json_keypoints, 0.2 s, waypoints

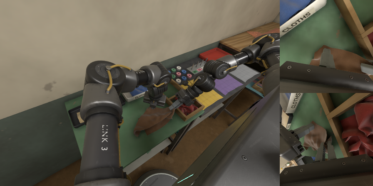R 364 -236 52, 22 55 -80, -26 -76 -60, 9. L 447 -172 21, 12 -16 -98, -79 -61 0, 0. Base. Camera 162 175 615, 52 -43 -74, -60 -80 5
{"right": {"points": [336.8, -302.4, 148.0, 367.6, -225.2, 60.3, 359.9, -247.2, 43.0]}, "left": {"points": [432.9, -153.5, 138.2, 439.3, -178.3, 20.5, 455.1, -166.1, 20.5]}, "base": [0.0, 0.0, 0.000]}

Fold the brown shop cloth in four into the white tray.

{"right": {"points": [336.6, -302.6, 148.2, 366.9, -226.7, 59.4, 360.2, -245.9, 44.3]}, "left": {"points": [431.9, -156.9, 142.3, 430.6, -185.7, 24.4, 459.8, -163.0, 24.3]}}
